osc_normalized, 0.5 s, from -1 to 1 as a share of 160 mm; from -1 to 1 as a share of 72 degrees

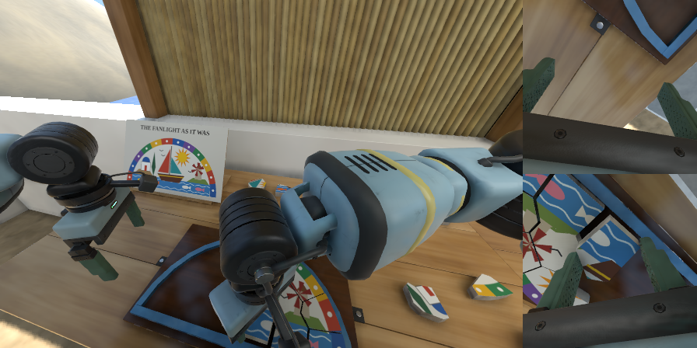R 342 21 71, 0 0 -100, -70 71 0, 62. L 427 298 111, 0 0 -100, -97 -22 0, 110. Base. Camera 229 6 426, 83 6 -55, 7 -100 0

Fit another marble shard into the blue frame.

[0.017, -0.006, -0.040, 0.000, 0.000, 0.000, 0.33, 0.000, 0.000, 0.000, 0.000, 0.000, 0.000, -1.00, 0.000, 0.000, 0.000]
